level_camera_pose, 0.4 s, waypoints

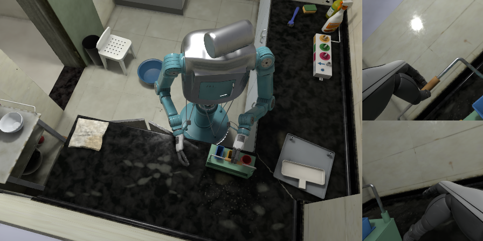R 48 1314 373, 71 47 -53, -48 -23 -85, 96, tips 15 -12 123, 21 106 124, 4 106 125. L 259 1218 324, -18 69 -70, 25 72 65, 11, tips 15 -35 124, 19 -61 126, 5 -61 125. Base. Camera 1449, -1 91 41, 100 1 0
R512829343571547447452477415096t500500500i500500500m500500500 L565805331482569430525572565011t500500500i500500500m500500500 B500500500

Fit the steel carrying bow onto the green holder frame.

L565805331482570431525571566015t500503500i499498500m500497500
